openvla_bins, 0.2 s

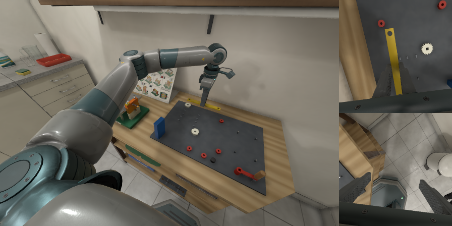R 559 252 258, 0 72 70, 29 67 -68, 128. L 194 -58 648, 1 71 70, -49 62 -62, 19. Base. Head 29 44. Camera 546, 0 -72 -70

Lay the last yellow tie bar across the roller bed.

128 128 128 128 128 128 255 87 116 127 128 128 128 0 128 128 128 128 128
